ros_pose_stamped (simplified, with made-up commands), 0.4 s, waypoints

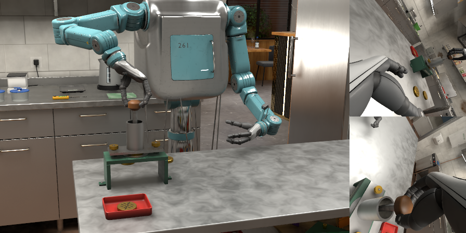R 480 -374 268, 29 -15 -95, 45 89 -1, 34, tips 14 23 124, 20 74 125, 4 71 125. L 326 70 97, -37 -92 13, -87 39 31, 96, tips 15 12 123, 21 -106 124, 4 -106 125. Base. Camera 1804 -780 556, -90 37 -23, 38 92 1
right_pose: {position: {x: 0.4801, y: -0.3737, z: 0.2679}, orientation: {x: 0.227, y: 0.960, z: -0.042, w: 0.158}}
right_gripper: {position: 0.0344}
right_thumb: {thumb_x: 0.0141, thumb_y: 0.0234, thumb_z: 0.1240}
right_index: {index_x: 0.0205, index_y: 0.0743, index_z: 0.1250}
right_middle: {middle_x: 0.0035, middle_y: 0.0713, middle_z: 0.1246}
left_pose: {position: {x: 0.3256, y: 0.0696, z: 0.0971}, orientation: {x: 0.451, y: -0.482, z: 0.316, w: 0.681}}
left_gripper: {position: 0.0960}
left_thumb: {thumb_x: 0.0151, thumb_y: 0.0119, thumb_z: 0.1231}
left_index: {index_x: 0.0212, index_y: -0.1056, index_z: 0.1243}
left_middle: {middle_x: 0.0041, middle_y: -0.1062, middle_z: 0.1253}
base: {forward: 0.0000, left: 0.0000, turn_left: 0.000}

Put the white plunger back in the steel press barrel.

right_pose: {position: {x: 0.4801, y: -0.3737, z: 0.2519}, orientation: {x: 0.226, y: 0.960, z: -0.043, w: 0.157}}
right_gripper: {position: 0.0202}
right_thumb: {thumb_x: 0.0141, thumb_y: 0.0224, thumb_z: 0.1240}
right_index: {index_x: 0.0204, index_y: 0.0734, index_z: 0.1249}
right_middle: {middle_x: 0.0035, middle_y: 0.0703, middle_z: 0.1246}
left_pose: {position: {x: 0.3258, y: 0.0695, z: 0.0977}, orientation: {x: 0.451, y: -0.482, z: 0.316, w: 0.681}}
base: {forward: -0.0001, left: -0.0002, turn_left: 0.000}
